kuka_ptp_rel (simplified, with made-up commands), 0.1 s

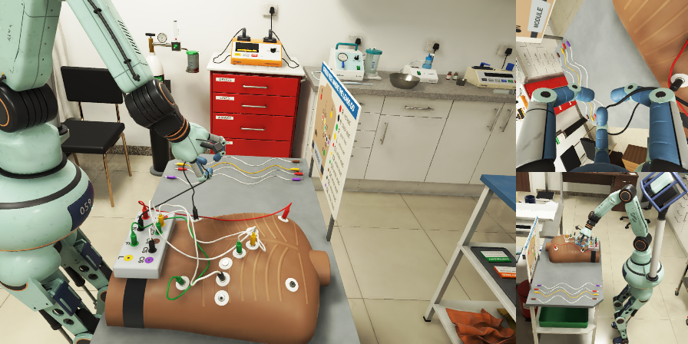R joints 26 16 122 63 45 77, 458 -61 198, 42 46 -78, -75 -31 -58, 26, tips 0 -21 133, 18 12 132, -18 10 132. Torso joints 303. Base. Camera 538 -828 631, 5 86 -50, 100 -2 6

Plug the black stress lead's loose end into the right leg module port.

PTP_REL {A1 -2.99, A2 0.64, A3 -1.50, A4 -1.81, A5 -2.19, A6 -1.33}
GRIP(25.0)
